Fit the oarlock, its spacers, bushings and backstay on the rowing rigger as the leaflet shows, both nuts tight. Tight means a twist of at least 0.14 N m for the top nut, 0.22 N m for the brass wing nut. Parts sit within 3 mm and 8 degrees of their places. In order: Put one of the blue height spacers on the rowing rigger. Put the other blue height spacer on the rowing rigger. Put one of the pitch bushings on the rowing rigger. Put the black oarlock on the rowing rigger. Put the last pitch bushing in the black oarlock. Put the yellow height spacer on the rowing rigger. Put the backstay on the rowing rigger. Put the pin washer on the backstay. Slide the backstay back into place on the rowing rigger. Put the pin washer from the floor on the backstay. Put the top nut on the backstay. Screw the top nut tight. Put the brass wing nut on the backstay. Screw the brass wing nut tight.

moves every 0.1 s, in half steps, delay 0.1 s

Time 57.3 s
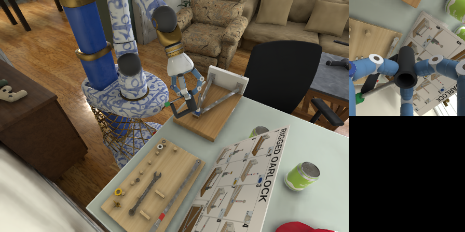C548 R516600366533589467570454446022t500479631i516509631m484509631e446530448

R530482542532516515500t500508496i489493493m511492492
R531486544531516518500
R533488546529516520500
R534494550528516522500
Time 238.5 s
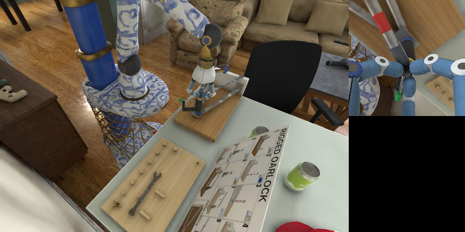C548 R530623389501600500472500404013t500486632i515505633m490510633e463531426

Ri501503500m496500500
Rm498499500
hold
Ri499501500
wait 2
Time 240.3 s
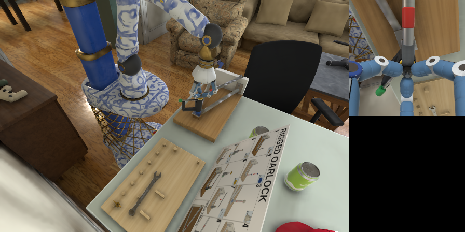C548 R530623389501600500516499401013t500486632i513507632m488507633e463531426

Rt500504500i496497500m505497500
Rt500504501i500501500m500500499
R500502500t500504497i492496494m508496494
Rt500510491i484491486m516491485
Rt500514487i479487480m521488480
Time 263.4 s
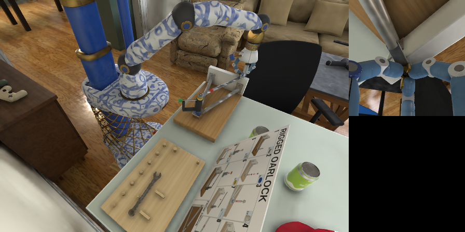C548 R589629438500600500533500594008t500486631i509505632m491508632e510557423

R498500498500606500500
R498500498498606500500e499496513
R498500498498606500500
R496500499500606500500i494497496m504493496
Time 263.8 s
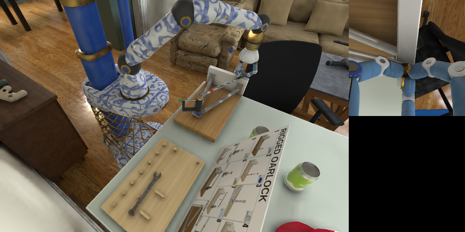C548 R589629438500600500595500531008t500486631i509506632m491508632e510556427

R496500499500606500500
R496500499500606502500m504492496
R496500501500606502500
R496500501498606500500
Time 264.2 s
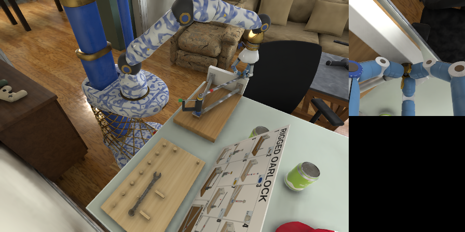C548 R590629437500600500593500462008t500487631i509506632m491508632e509555430

R494500501498606500500
R494500501500606500500
R497500503500606500500m503491495
R497500503498606500500
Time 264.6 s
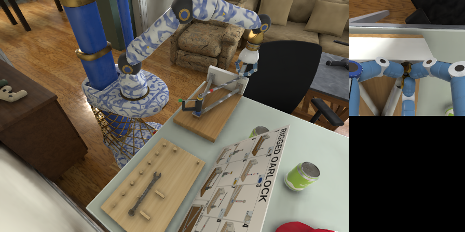C548 R589629437500600500527500404008t500486631i510506632m491508632e509555435

R497500503498606500500
R497500505498606500500
R497500505500606500500
R499500504500604500500i494498496m504494496
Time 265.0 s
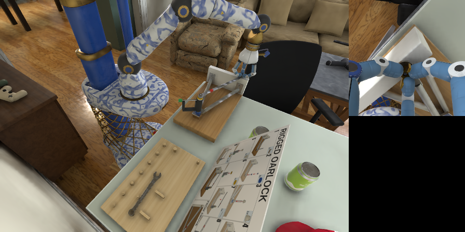C548 R589629437500600500457500410008t500486631i509506632m491507632e509555439

R499500504498604500500t500502499i497499498m501496498
R501500504498606500500t500500499i501500500m501500500
R501500504500578500500t500499500i501500500m499500500
R501500504500534500500t500498500i502501500m498500500
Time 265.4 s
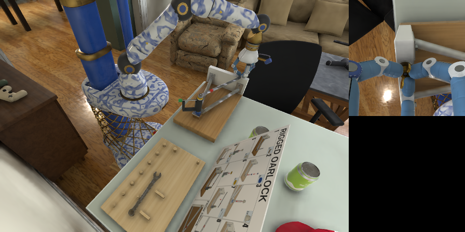C548 R589629437500600500403500475010t500486631i510506632m491509632e509555444

Rt500497500m497500499
Rt500496500i503502500m496500500
Rt500491501i509506500m488503500
Rt500489502i512507500m483505501
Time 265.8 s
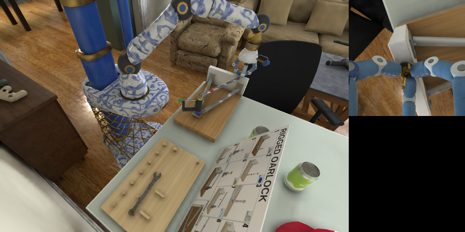C548 R589629437500600500401500483014t500483631i512507632m490510631e509555444

Rt500492501m482505500
Rm487503500
Rm498501501
Rm503499501
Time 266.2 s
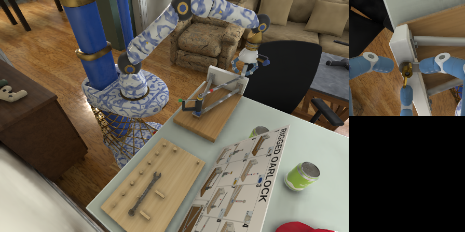C548 R589629438500600500401500483041t500473633i523514632m472515632e509555444

Rm505499501
R500500500500486500500
R500500500500448500500m502499500
R500498498502412500500
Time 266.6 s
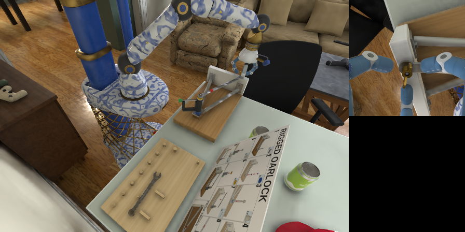C548 R589630438500600500404500473040t500473633i524514632m476514633e509555443

R500498500502400500500
R500500500500398500500
R500500500500398500500
R500498500502398500500
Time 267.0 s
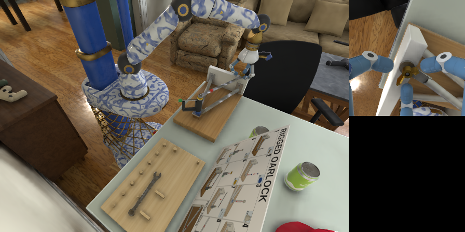C548 R589630438500600500441500419039t500473633i524514632m476514633e509555440

R500498498502398500500
R498500500500398500500
R498500500500398500500
R500498500502398500500
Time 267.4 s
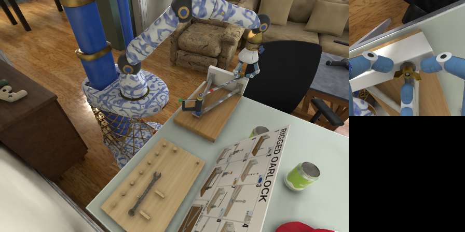C548 R589630438500600499525499403039t500473633i524514632m476514633e509555436

R500498500502398500500
R500500500502398500500
R500500500500398500500
R500500500500398500500
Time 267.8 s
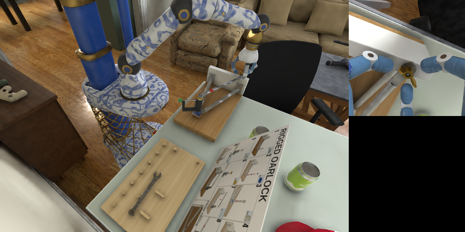C548 R589629437500600500586499450039t500473633i524514632m476514633e509555432

R500500500502398500500e504506474
R500500500502398502500
R500500498500398500500
R500500500500398500500
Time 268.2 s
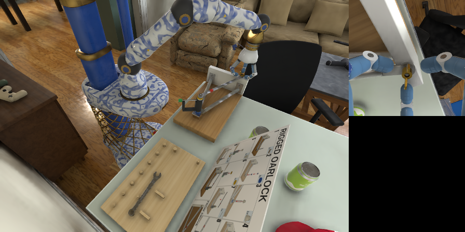C548 R589630437500600500597500526039t500473633i524514632m476514633e509556427

R500498500502398500500
R500498500502398500500
R498500500500398500500
R500500500500398500500
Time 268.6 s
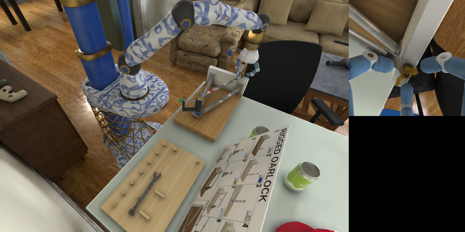C548 R589629437500600500558500582039t500473633i524514632m476514633e510557424

R500500500502398500500
R500498500502398500500
R500500500502398500500
R500500500500398498500t500504500i497498500m504498500
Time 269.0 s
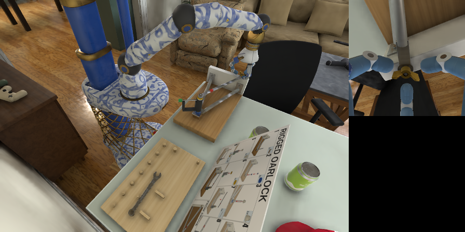C548 R589629437500600500483500599039t500473633i524514632m476514633e510558420

R500500498500396498500t500509500i492495500m508495500
R498498500500410500500t500511500i490494501m511494500
R500500500500450500500t500510500i490494500m511494500
Rt500497499i498498499m501500499
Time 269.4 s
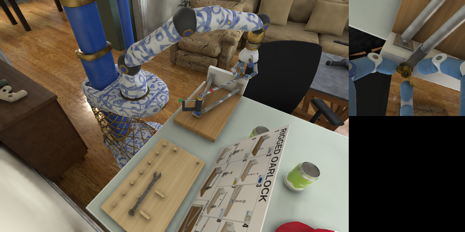C548 R589629437500600500418500557022t500481633i517510633m484509633e511561416

Rt500498498i498499497m502499497
Rt500499498i498499497m504498496
R500498500500504500500t500506498i494497497m508496496
R500498500500536500500t500506499i494496498
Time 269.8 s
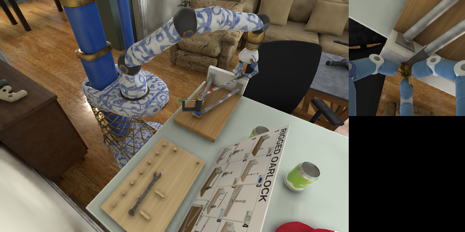C548 R589630438500600500417500555017t500481631i513508630m486507631e511561416

R500500498500576500500i496498499
R498500498500598500500t500503499i496498498m505498497e496492509
R498500498500604502500
R498500498500604502500t500503498
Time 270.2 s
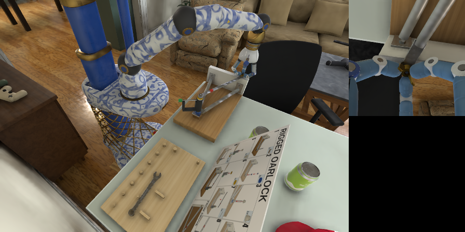C548 R589629438500600500451500587012t500484631i511507630m489505631e511559418

R496500499498604500500
R496500499498604500500
R496500501500604502500
R496500501500604502500
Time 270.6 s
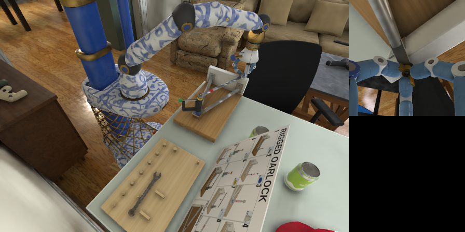C548 R590629437500600500528500596011t500484631i511507630m489505630e510558422

R496500501498604500500
R496500501498604500500
R497500503500604500500
R497500503500604500500
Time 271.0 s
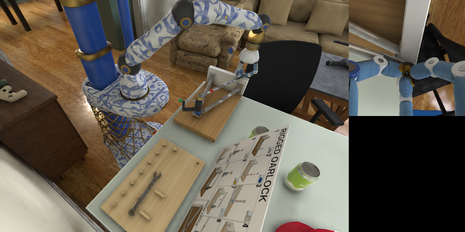C548 R589629437500600500588500548011t500484631i511508630m489505630e510556426

R497500503498604502500
R497500503498604502500
R499500504498604500500
R499500504500604500500
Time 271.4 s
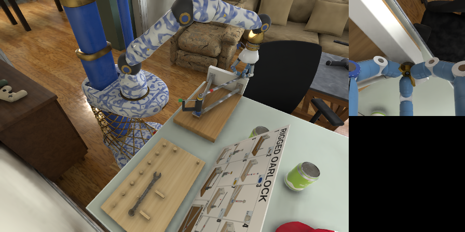C548 R589629437500600500596500472011t500484631i511508630m489505630e509555430

R499500504500604500500
R499500504498604500500
R500500502498604500500
R500500502500604500500
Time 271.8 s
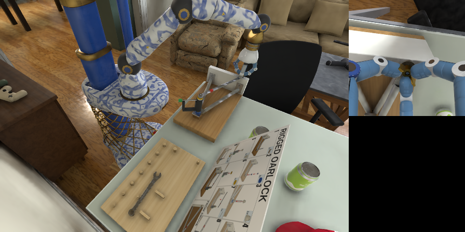C548 R589629437500600500538500408011t500485631i511508630m490505630e509555436

R500500502500604500500
R500500502498604500500e501500512
R500500502498602500500
R500500500498602500500
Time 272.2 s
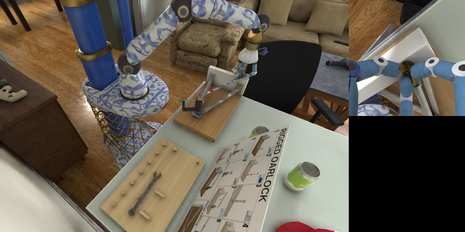C548 R589629437500600500461500408011t500484631i511508630m490505630e509555439

R500500500500602500500
R502500500500604500500t500500499i498498499m501500499
R500500500498602500500t500494502i505502501m494505501
R500500500498568500500t500489501i511506502m487508502
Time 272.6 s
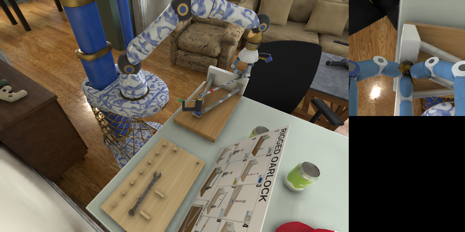C548 R589629438500600500407500463011t500484631i512507630m490505630e509555443

R500500498500526500500t500489502i512507502m487508503
Rt500490502
Rt500496501
R500500500t500499499
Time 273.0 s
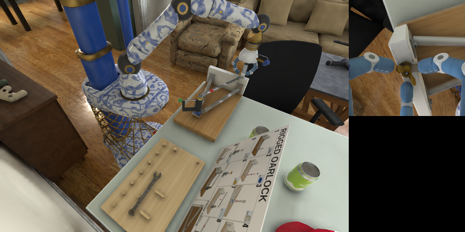C548 R589629437500600500401500484036t500473633i522513632m478512632e509555443

Rt500501499
hold
Rt500501500
R500502500500484500500
R500502500500444500500
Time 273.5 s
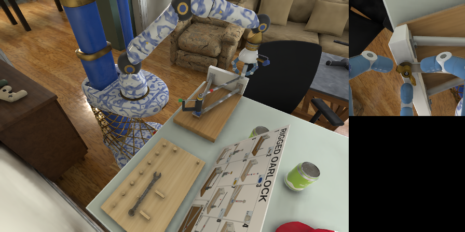C548 R589630437500600500402500478039t500472633i524514633m477513633e509555443

R500500500500412500500
R500498500502400500500
R500498500502398500500
R500498500500400500500
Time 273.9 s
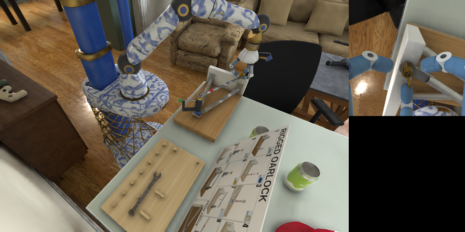C548 R589630438500600500434500425039t500472633i524514633m477513633e509555441

R500500500500400500500
R500500500502398500500
R500500498502398500500
R500498498502400500500
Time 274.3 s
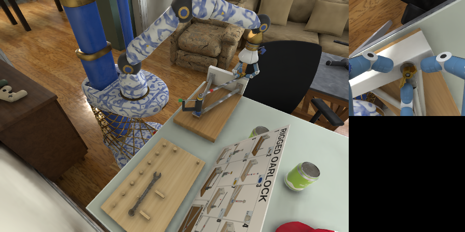C548 R589630437500600500516500401039t500472633i524514633m477513633e509555436

R500498500502400500500
R500500500500400500500
R498500500500400500500
R498500500502400500500
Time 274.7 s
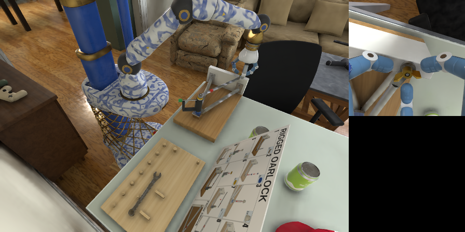C548 R589630438500600499574500433039t500472633i524514633m477513633e509555433

R500498500502398500500
R500500500500398500500
R500500500500400500500
R500500500502400500500
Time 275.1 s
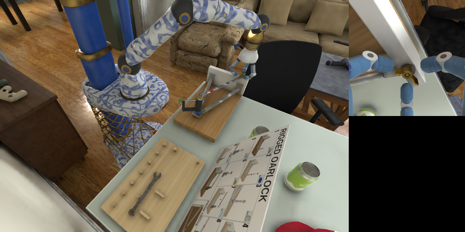C548 R589630438500600500599500514039t500472633i524514633m477513633e509555428

R500500500502400500500
R500500500500398500500
R500500500500398500500
R500498500500400500500
